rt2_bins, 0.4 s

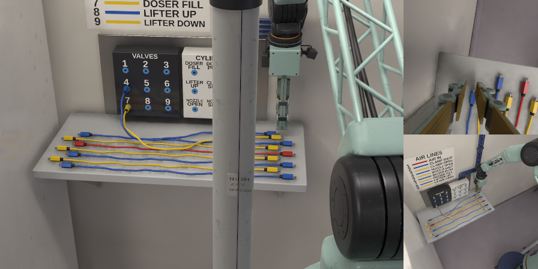R 911 122 52, 6 -2 -100, -100 -1 -6, 22. Camera -681 174 856, 87 10 -48, 11 -99 -1

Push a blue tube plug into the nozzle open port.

0 129 125 116 128 128 127 224
